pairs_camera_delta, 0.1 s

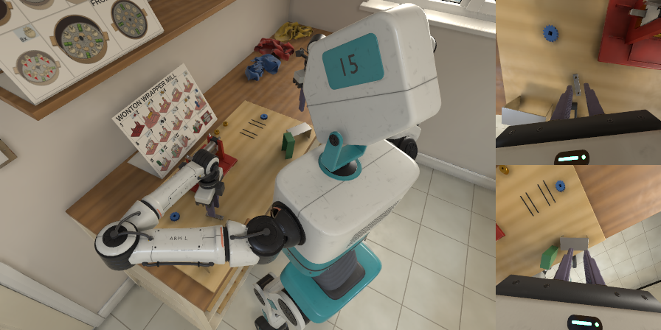R 237 -240 1144, 0 64 77, 93 -29 24, 26. L -121 156 982, 0 64 77, 27 -74 62, 29. Base. Camera 1773, 0 -64 -77

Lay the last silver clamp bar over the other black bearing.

R: position x=+0 y=+0 z=+0 rotation rx=+0.0 ry=+0.0 rz=+0.0 | L: position x=-1 y=+6 z=+4 rotation rx=-0.2 ry=-0.1 rz=+0.0 | base forward=+0 left=+0 turn_left=+0.0
